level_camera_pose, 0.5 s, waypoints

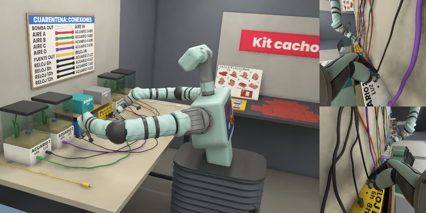R -249 637 1738, -64 74 19, -30 -1 -96, 0, tips 13 32 104, 14 46 105, 6 38 53. L -364 637 1403, -61 75 26, -40 0 -92, 0, tips 13 -32 104, 14 -46 106, 6 -38 53. Base. Camera 1501, 2 30 95, 100 -7 0
R438659685436574519470499404000t500500500i500500500m500500500 L409659601439575526460500408000t500500500i500500500m500500500 B500500500

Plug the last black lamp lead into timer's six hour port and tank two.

R437661685435574519471500404000t500503499i500497499m500499503 L408661602439575526460500408000t500495499i501505499m500501502
